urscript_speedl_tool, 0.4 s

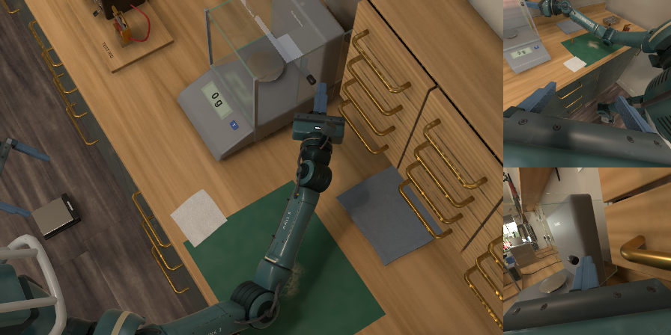R 156 1576 890, 11 -4 99, 99 0 -11, 0. L -445 1520 636, 80 59 -13, -25 12 -96, 110. Camera 2667, 0 91 41, 100 0 0

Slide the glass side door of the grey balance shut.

speedl(in_tool([0.001, 0.001, 0.052, 0.02, 0.00, 0.00]), a=5) # right
rq_move(247) # right
speedl(in_tool([0.000, 0.000, 0.000, 0.00, 0.00, 0.00]), a=5) # left
rq_move(0) # left
